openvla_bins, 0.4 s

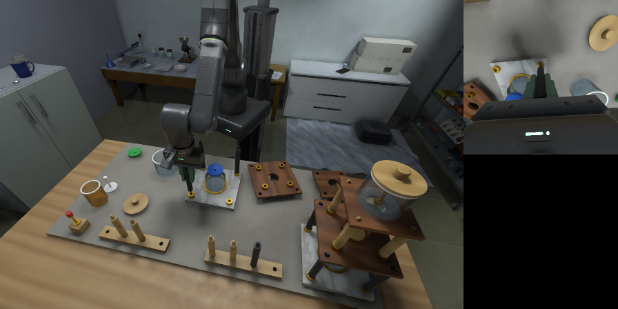R -142 75 692, -2 74 67, -98 -15 14, 16. Base. Camera 655, 2 -74 -67

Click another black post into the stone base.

128 132 132 128 128 128 1 128 128 128
